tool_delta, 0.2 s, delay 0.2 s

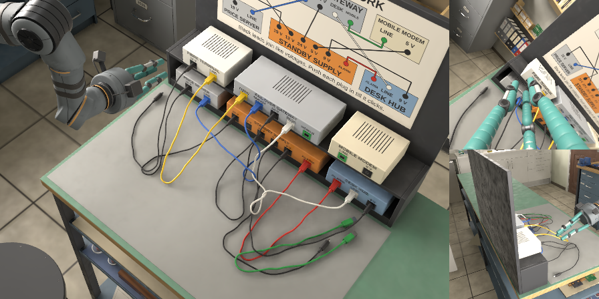R -136 1068 1065, 55 33 77, 18 -95 27, 25. Base. Camera 1257, 3 80 60, 100 -4 0

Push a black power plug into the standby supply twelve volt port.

R543423510501502500500 B500500500
